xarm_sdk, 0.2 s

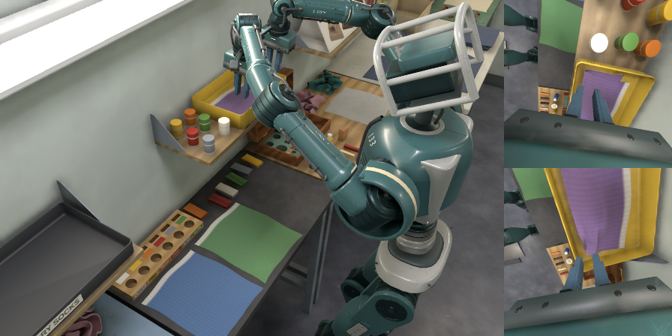R 543 -192 1245, 11 -1 -99, 99 0 11, 18. L 543 -8 1243, 10 0 -100, 100 -1 10, 18. Base. Camera -106 989 1958, 40 -65 -65, -85 -53 0
right.set_servo_cartesian([542.7, -192.1, 1244.6, 173.7, 0.4, 89.8])
right.set_gripper_position(143)
left.set_servo_cartesian([542.9, -8.1, 1243.1, 174.5, -0.3, 89.7])
left.set_gripper_position(142)
base.move(0.0, 0.0, 0.0)

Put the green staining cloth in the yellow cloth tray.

right.set_servo_cartesian([542.7, -192.1, 1246.6, 173.8, 0.5, 89.8])
left.set_servo_cartesian([542.7, -8.7, 1244.7, 174.6, -0.3, 89.7])
base.move(0.1, 0.0, 0.0)
